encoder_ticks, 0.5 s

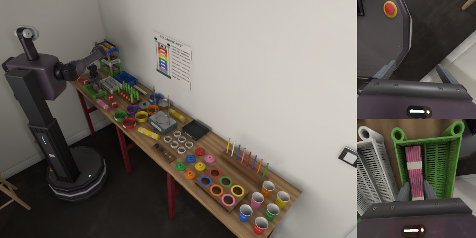R joints 94 19 -125 83 -57 8 103, 510 -110 821, 0 0 -100, -79 61 0, 38. L joints 8 20 -120 30 3 -8 117, 74 293 393, 0 0 -100, 0 100 0, 110. Torso joints 746. Base. Camera -1198 -1250 2101, 73 16 -66, 21 -98 0
3119,2260,627,2989,1399,2134,3222,38,2138,2279,684,2384,2083,1957,3385,110,746,0,0,2048

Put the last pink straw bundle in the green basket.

3170,2326,649,3097,1360,2121,3239,46,2138,2280,684,2385,2083,1956,3385,110,746,0,0,2048
